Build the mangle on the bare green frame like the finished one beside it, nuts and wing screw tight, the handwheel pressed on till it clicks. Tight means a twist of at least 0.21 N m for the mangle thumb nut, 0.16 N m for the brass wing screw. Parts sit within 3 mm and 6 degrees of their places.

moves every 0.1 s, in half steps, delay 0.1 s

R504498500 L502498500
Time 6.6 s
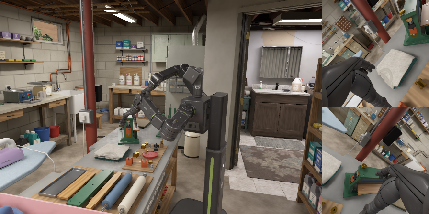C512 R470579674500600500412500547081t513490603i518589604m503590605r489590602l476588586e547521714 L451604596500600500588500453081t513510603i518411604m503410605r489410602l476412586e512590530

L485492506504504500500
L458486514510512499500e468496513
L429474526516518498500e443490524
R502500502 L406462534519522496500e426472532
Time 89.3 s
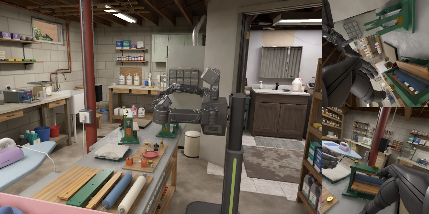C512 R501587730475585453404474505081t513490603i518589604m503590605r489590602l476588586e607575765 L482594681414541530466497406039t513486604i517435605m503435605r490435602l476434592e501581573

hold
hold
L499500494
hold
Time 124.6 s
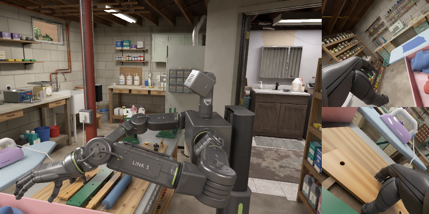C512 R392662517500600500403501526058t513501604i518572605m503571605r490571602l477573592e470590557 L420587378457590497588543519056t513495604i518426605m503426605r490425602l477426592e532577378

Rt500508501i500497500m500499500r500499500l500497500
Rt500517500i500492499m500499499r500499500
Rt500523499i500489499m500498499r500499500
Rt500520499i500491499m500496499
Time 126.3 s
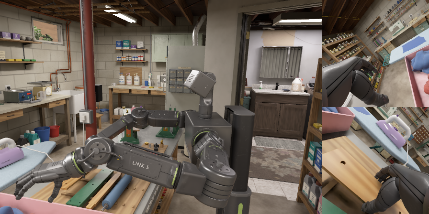C512 R392649517500600500403500526055t513503605i518571605m503571605r489571602l477568592e470582560 L420587378457590497588543519056t513495604i518426605m503426605r490425602l477426592e532577378

hold
R504496504
hold
Rt499519499
R504498504
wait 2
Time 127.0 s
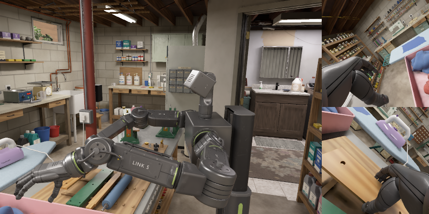C512 R393649517500600500403500526055t513503605i518571605m503571605r489571602l477568592e470582560 L420587378457590497588543519056t513495604i518426605m503426605r490425602l477426592e532577378

hold
R504470504500500502500
R505440507500498502500
R507406509498496502500
R507384509
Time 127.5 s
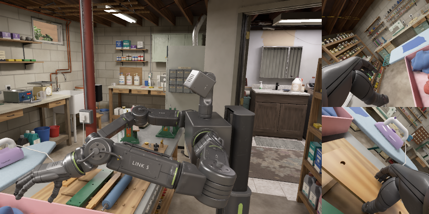C512 R393644518500600500403500526055t513503605i518571605m503571605r489571602l477568592e470580561 L419587378457590497588543519056t513495604i518426605m503426605r490425602l477426592e532577378

R507368509
R505360507500498500500
R504356502
R502356500
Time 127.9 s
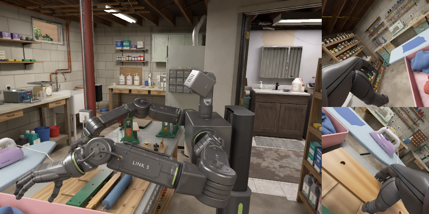C512 R393626519499600499403500524055t513503605i518571605m503571605r489571602l477568592e472569565 L420587378457590497588543519056t513495604i518426605m503426605r490425602l477426592e532577378

R500364498500502498500
R500378496
R501398494500504498500
R501420494
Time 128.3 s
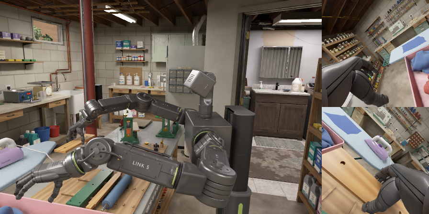C512 R393604518500600499403500525055t513503605i518571605m503571605r489571602l477568592e474561563 L420587378457590497588543519056t513495604i518426605m503426605r490425602l477426592e532577378

R500448498
R502474500
hold
hold
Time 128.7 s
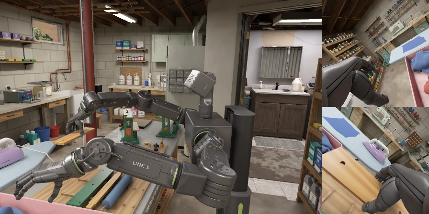C512 R393594517501600500403501526055t513503605i518571605m503571605r489571602l477568592e475558559 L420587378457590497588543519056t513495604i518426605m503426605r490425602l477426592e532577378

hold
hold
B499498499
B498493496
B496486492
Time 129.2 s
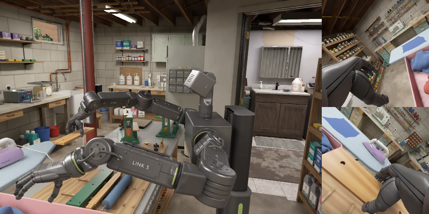C512 R393594517501600500403501526055t513503605i518571605m503571605r489571602l477568592e475557559 L419587379457590497588543519056t513495604i518426605m503426605r490425602l477426592e532577379

B493478488
B490470484
B488463480
B486458476
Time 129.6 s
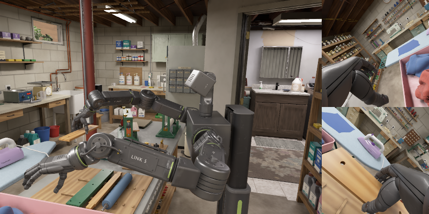C512 R396594532501600500404501529055t513503605i518571605m503571605r489571602l477568592e480557572 L418587393457590499589543516056t513495604i518426605m503426605r490425602l477426592e531577389

B484452473
B483447470
B481443467
B480439465
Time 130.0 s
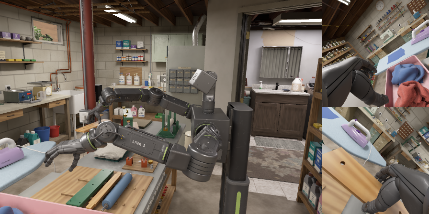C512 R406594566500600500407501537055t513503605i518571605m503571605r489571602l477568592e493557599 L416587425457590502590543509056t513495604i518426605m503426605r490425602l477426592e528577413

B478436464
B478435463
B477434462
B477433463
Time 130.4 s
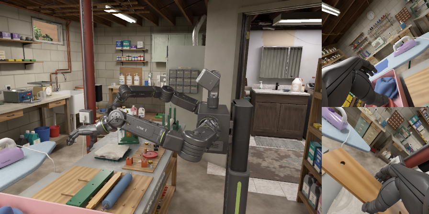C512 R423594611500600499412501547055t513503605i518571605m503571605r489571602l477568592e513557634 L418587470457590507590543499056t513495604i518426605m503426605r490425602l477426592e528577444

B477433463
B478435463
B479438464
B481441467
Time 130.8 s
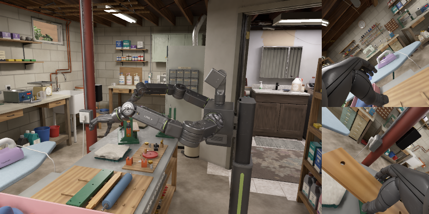C512 R447594656500600499418501557055t513503605i518571605m503571605r489571602l477568592e539557667 L426587516458590511590543489056t513495604i518426605m503426605r490425602l477426592e532577478

R502498496502500500500 B482445469
R502498498 B483450472
Rt500519499i499489500m501495500r501497499 B485455475
B487461478
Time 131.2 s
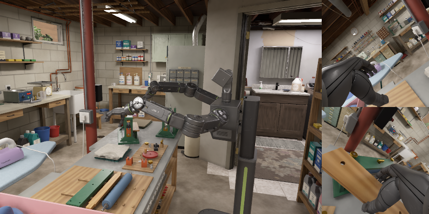C512 R468594687500600500423500564055t513503605i518571605m503571605r489571602l477568592e563557693 L435587550459590515588543481056t513495604i518426605m503426605r490425602l477426592e538577506

B490468481
B492475485
B494482490
B497489494
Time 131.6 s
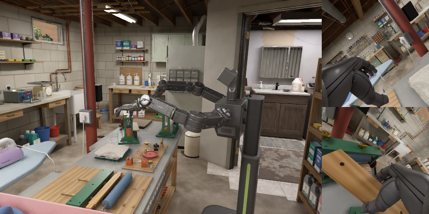C512 R486594711500600500427500569055t513503605i517571606m504571605r490571602l477568592e578557707 L444586576460590518587543475056t513495604i518426605m503426605r490425602l477426592e543577522

hold
hold
hold
hold
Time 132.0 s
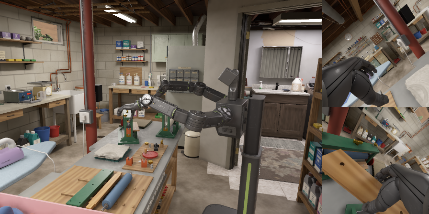C512 R489594714500600500428500570055t513503605i517571606m504571605r490571602l477568592e581557710 L445587580461590518587543474056t513495604i518426605m503426605r490425602l477426592e544577525

hold
hold
hold
hold
